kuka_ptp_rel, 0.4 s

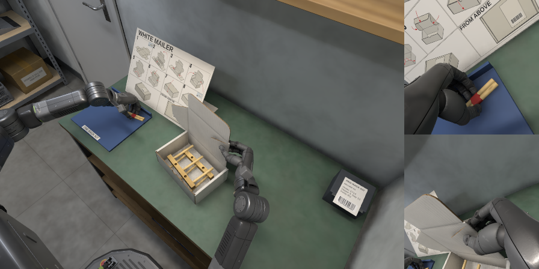R joints 41 21 -8 93 67 -58 50, 611 -126 195, 13 96 -26, 99 -14 0, 2, tips 16 38 124, 21 55 126, 5 55 124, -12 58 121, -27 54 109. L joints 64 55 -60 87 54 -62 33, 592 345 24, 0 0 -100, -100 -3 0, 17, tips 15 -29 124, 21 -63 125, 4 -59 125, -12 -57 122, -28 -57 109. Torso joints 267. Base. Camera 221 -351 862, 46 38 -81, 63 -77 0

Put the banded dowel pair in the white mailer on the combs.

R: GRIP(0.0)
L: GRIP(1.1)
L: SET_thumb({thumb_x 0.1, thumb_y -1.3, thumb_z -0.3})
L: SET_index({index_x 0.2, index_y 1.2, index_z 0.5})
L: SET_middle({middle_x 0.8, middle_y 2.7, middle_z -1.5})
L: SET_ring({ring_x 0.0, ring_y 1.1, ring_z -1.0})
